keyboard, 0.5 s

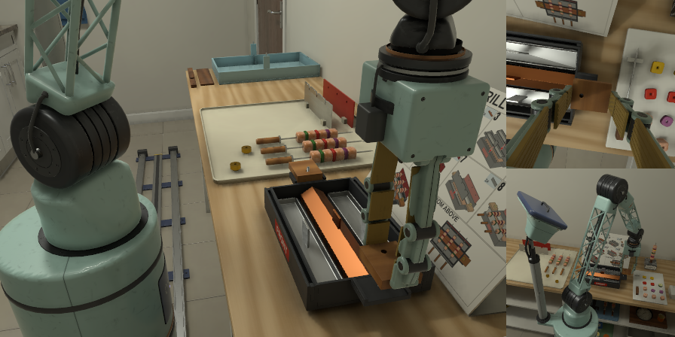R 171 350 438, -1 100 2, 19 3 -98, 69. Base. Camera 482, -1 45 89, 100 3 0

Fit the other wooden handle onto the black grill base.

> f4 s2 x10
